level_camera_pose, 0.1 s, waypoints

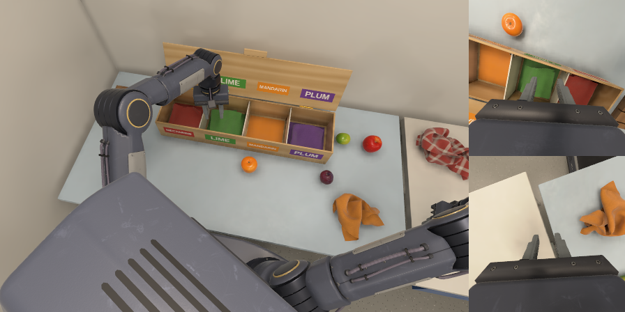R 615 888 178, -8 99 -8, -91 -4 41, 32. L -72 835 560, 3 99 -12, -100 3 -3, 40. Base. Camera 1003, 0 90 43, 100 0 0
R654722294492599492409496541032 L482709390503599488400503497040 B500500500

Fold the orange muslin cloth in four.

R651724295481597486421493561032 L478706379509596474404501472040
